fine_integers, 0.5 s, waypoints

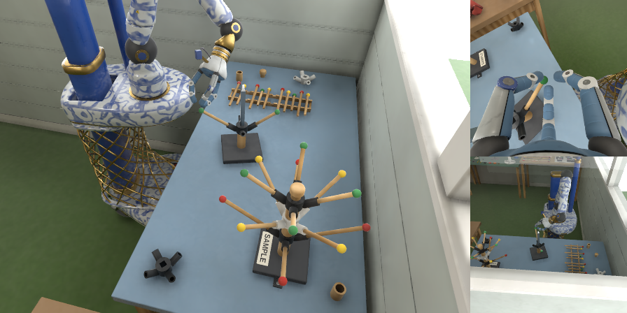R 304 -226 207, -34 -70 -62, -47 70 -54, 20, tips 0 -18 146, 16 9 146, -15 9 146. Base. Camera 469 -1070 819, -4 70 -71, 100 7 1
30388,-22575,20687,4460,-24042,9485,2004,0,-1845,14643,1592,880,14648,-1511,866,14619,0,0,0

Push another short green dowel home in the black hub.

29445,-22567,20286,4396,-24040,9317,2077,0,-1924,14641,1599,909,14643,-1555,876,14628,-9,1,-1
